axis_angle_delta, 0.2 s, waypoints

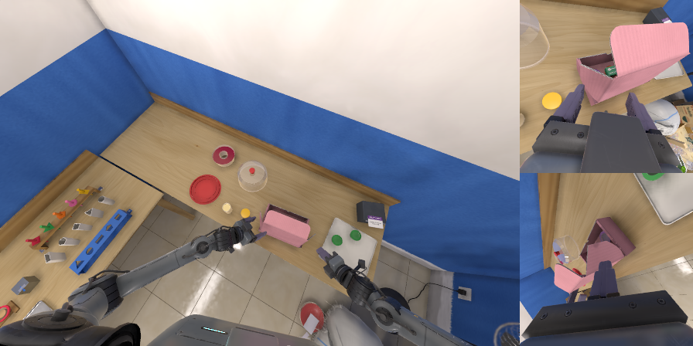R 261 -252 213, 50 40 -77, -60 -48 -64, 0. L 318 37 190, 43 -59 -68, -68 -71 18, 78. Base. Head 10 66. Camera 219 10 1045, 40 7 -91, 18 -98 0

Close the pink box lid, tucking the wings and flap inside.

right position: 1.3 1.1 -1.0; rotation: -0.55 0.82 0.18 0.8
left position: 0.5 -0.4 -0.1; rotation: 0.78 -0.25 -0.58 0.8
base: 0.0 0.0 0.0
head: 0.9 0.1
